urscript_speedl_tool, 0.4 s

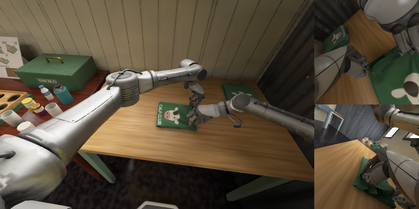R 184 551 393, -37 93 5, -92 -38 12, 0, tips 18 48 132, 26 62 135, 6 60 134, -11 56 132. L 202 551 535, -24 97 3, -96 -25 12, 0, tips 20 -55 130, 24 -66 137, 6 -60 134, -11 -56 131. Base. Head 7 46. Camera 592, 0 72 69, 100 0 0

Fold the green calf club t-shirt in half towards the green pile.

speedl(in_tool([-0.001, -0.005, 0.008, 0.00, 0.00, 0.00]), a=5) # right
rq_move(254) # right
set_thumb([0.000, 0.000, 0.000]) # right
set_index([0.000, 0.000, 0.000]) # right
set_middle([0.000, 0.000, 0.000]) # right
set_ring([0.000, 0.000, 0.000]) # right
speedl(in_tool([0.001, -0.004, 0.008, 0.00, 0.00, 0.00]), a=5) # left
rq_move(254) # left
set_thumb([0.000, 0.000, 0.000]) # left
set_index([0.000, 0.000, 0.000]) # left
set_middle([0.000, 0.000, 0.000]) # left
set_ring([0.000, 0.000, 0.000]) # left
set_base([0.000, 0.000, 0.000])
set_head([0.00, 0.00])
